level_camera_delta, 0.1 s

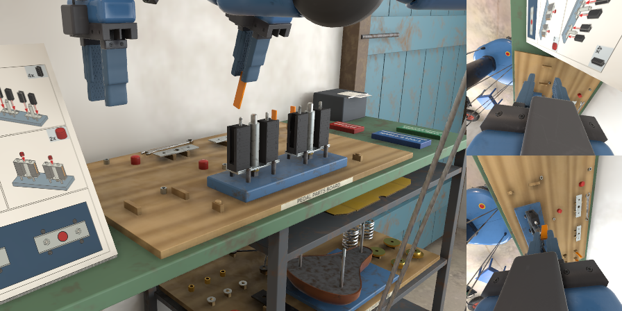R 20 95 759, -20 95 23, -63 -31 71, 14. L -169 110 628, 0 100 1, -67 -1 74, 38. Base. Camera 311, 0 30 95, 100 -1 0

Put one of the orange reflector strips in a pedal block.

R497505494499500500497 L500500501 B500500500
